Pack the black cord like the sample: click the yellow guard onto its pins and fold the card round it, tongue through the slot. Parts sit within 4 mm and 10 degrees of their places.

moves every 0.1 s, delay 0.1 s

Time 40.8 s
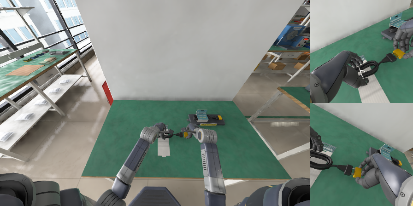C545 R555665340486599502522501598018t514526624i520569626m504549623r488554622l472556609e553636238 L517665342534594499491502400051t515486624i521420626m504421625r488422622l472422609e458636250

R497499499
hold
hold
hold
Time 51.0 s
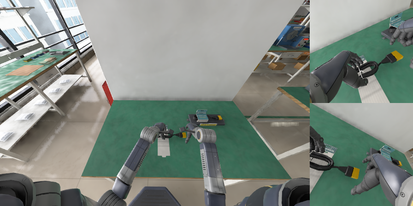C545 R557662339486599503521500598050t515502624i515589623m506543575r490540566l478540559e554636239 L517666342534594499491502400051t512487624i520421625m504421625r488422622l472423609e459636249

R509482486502497499500t500510493i500487485 L501508498500498501500
R503489476504494499500t501511486i501490486 L501511497500498501500l499502500
R496498467506492498500t500510485i500496492e443491473 L500511498
R492503463507491497500t500504491i501499496e434484471 L499509499500499500500
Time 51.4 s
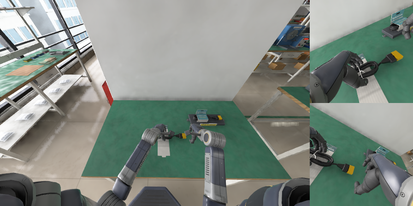C545 R558658330487599507514495599032t516514611i516578609m506543575r490540566l478540559e539635231 L517670341533594499493502400051t512487624i520421625m504421625r488422622l472423609e458636249

R492504464506492497500t499501499i500499499e444479474 L499506499
R494504471504493498500t500503500i501495498m500500498r500500498l501500499e464482480 L500503499
R497503480503495499500t500502500i500499500m500500499r501500500l501500500 L500502500
R499502490t501500498i500501500
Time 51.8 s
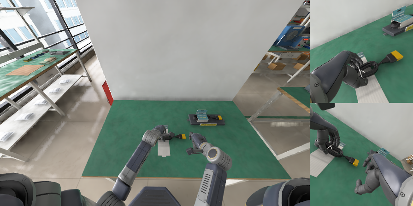C545 R555660319489598514504487599028t516517608i516575607m506543573r490540565l479540559e521627223 L518672341533594499494502400051t512487624i520421625m504421625r488422622l472423609e458636249

Rt500499498m500500501r500500501
Rt500499499
hold
hold
R499499499e506502496
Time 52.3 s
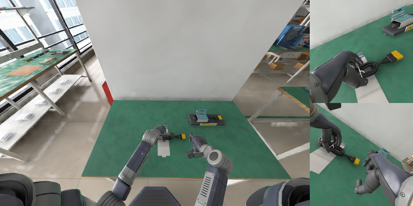C545 R555660318489598513503487599030t516516607i516577608m506543574r490540566l479540559e521627222 L517672341533594499494502400051t512487624i520421625m504421625r488422622l472423609e458636249

Re512503492
Re515504492
Re514504493
hold
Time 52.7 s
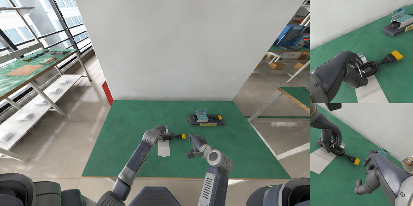C545 R555660318489598513503487599030t516516607i516577608m506543574r490540566l479540559e526628219 L517672342533594500494502400051t512487624i520421625m504421625r488422622l472423609e458636249

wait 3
Lt499487498i500506499m500503499r500502500l500501500
Lt500499500i500501500m500501500r500501500l500501500
Lt500501500i500499500m500499500r500499500l500499500
Lt500502500i500497500m500497500r500497500l500497500
